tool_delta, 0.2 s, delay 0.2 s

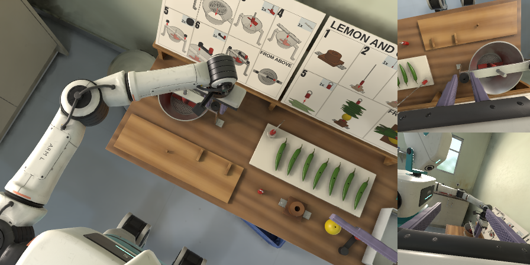R 204 650 -66, -81 7 59, 57 -16 81, 128. L 54 994 306, 0 100 0, -88 0 47, 35. Base. Camera 1915, 0 97 22, 100 0 0

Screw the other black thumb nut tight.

R500500500 L500500500500501404500 B500500500
